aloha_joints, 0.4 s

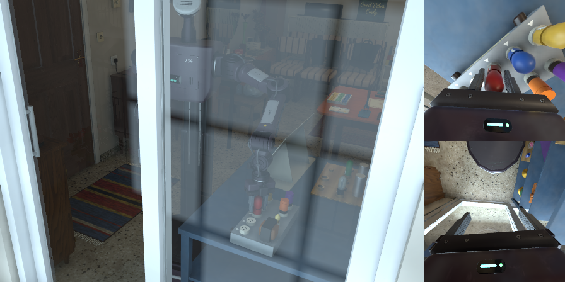R joints -2 2 -32 113 2 -110 30, 372 -43 127, 0 0 -100, 0 100 0, 110. L joints 78 58 -105 65 -64 5 133, 504 468 84, 0 0 -100, -56 83 0, 44. Torso joints 831. Base. Camera 1858 671 961, -88 -26 -40, -30 95 3
[1.362, 1.011, -1.832, 1.128, -1.126, 0.079, 2.320, 0.40, -0.035, 0.039, -0.558, 1.973, 0.040, -1.922, 0.522, 1.00, 0.831, 0.000, 0.000, 0.000]

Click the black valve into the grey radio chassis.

[1.393, 1.034, -1.819, 1.163, -1.166, 0.069, 2.325, 0.40, -0.036, 0.040, -0.558, 1.974, 0.040, -1.921, 0.522, 1.00, 0.832, 0.000, 0.000, 0.000]
